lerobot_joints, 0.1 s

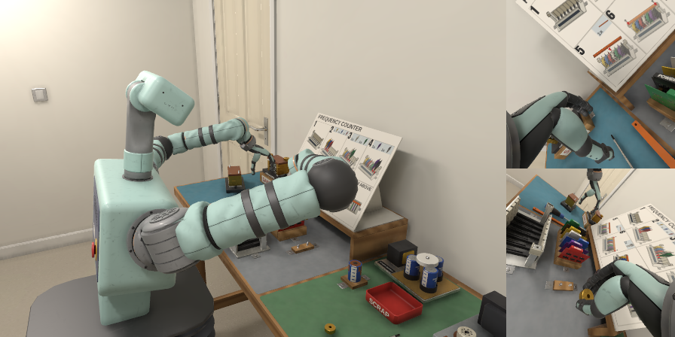R joints 114 54 -93 108 -104 49 -161, 497 -5 160, 0 -1 -100, 61 79 -1, 17, tips 13 23 104, 17 52 105, 3 54 105. L joints 47 82 -23 97 95 -81 49, 562 416 147, 0 0 -100, -100 0 0, 66, tips 13 0 104, 18 -78 105, 3 -79 106. Torso joints 211. Base. Camera -31 -876 658, 37 87 -33, 92 -40 -2
{"right_j1.pos": 114.1, "right_j2.pos": 53.6, "right_j3.pos": -93.2, "right_j4.pos": 108.0, "right_j5.pos": -104.1, "right_j6.pos": 49.3, "right_j7.pos": -161.2, "right_grip.pos": 21, "right_thumb_x.pos": 13.0, "right_thumb_y.pos": 22.9, "right_thumb_z.pos": 104.2, "right_index_x.pos": 17.4, "right_index_y.pos": 51.7, "right_index_z.pos": 105.3, "right_middle_x.pos": 3.0, "right_middle_y.pos": 53.7, "right_middle_z.pos": 105.2, "left_j1.pos": 47.2, "left_j2.pos": 81.6, "left_j3.pos": -23.2, "left_j4.pos": 96.8, "left_j5.pos": 95.4, "left_j6.pos": -81.3, "left_j7.pos": 48.9, "left_grip.pos": 82, "left_thumb_x.pos": 12.6, "left_thumb_y.pos": -0.2, "left_thumb_z.pos": 104.3, "left_index_x.pos": 17.9, "left_index_y.pos": -78.5, "left_index_z.pos": 105.4, "left_middle_x.pos": 3.3, "left_middle_y.pos": -78.6, "left_middle_z.pos": 105.5, "t1.pos": 211.4, "forward.pos": 0.0, "left.pos": 0.0, "turn_left.pos": 0.0}

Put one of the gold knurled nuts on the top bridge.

{"right_j1.pos": 114.2, "right_j2.pos": 52.7, "right_j3.pos": -92.6, "right_j4.pos": 107.5, "right_j5.pos": -103.4, "right_j6.pos": 49.1, "right_j7.pos": -161.8, "right_grip.pos": 3, "right_thumb_x.pos": 13.8, "right_thumb_y.pos": 38.7, "right_thumb_z.pos": 99.8, "right_index_x.pos": 16.8, "right_index_y.pos": 40.7, "right_index_z.pos": 101.3, "right_middle_x.pos": 3.5, "right_middle_y.pos": 48.7, "right_middle_z.pos": 103.3, "left_j1.pos": 47.3, "left_j2.pos": 81.6, "left_j3.pos": -23.3, "left_j4.pos": 96.9, "left_j5.pos": 95.4, "left_j6.pos": -81.4, "left_j7.pos": 49.0, "left_grip.pos": 82, "left_thumb_x.pos": 12.6, "left_thumb_y.pos": -0.4, "left_thumb_z.pos": 104.3, "left_index_x.pos": 17.8, "left_index_y.pos": -77.9, "left_index_z.pos": 105.3, "left_middle_x.pos": 3.4, "left_middle_y.pos": -78.3, "left_middle_z.pos": 105.5, "t1.pos": 211.3, "forward.pos": 0.0, "left.pos": 0.1, "turn_left.pos": 0.0}
